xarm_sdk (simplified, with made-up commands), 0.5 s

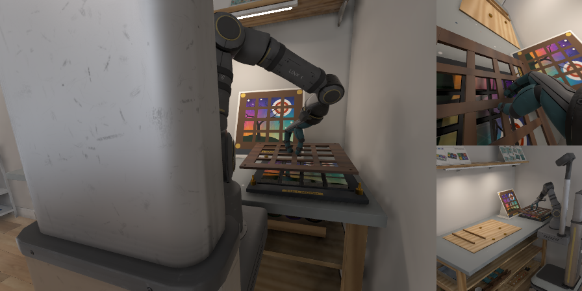R 403 -154 87, 0 0 -100, 70 72 1, 20, tips 13 24 104, 17 54 105, 4 59 105. Base. Camera -322 -174 273, 91 36 -22, 35 -93 -6
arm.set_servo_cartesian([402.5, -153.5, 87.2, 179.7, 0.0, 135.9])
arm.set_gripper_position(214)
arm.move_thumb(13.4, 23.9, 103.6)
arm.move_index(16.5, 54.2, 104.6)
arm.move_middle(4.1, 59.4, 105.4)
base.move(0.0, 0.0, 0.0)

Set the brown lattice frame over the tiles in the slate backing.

arm.set_servo_cartesian([403.9, -178.0, 80.4, 179.9, 0.2, 135.8])
arm.set_gripper_position(60)
arm.move_thumb(15.2, 47.6, 93.6)
arm.move_index(16.9, 39.7, 99.3)
arm.move_middle(3.7, 49.5, 102.0)
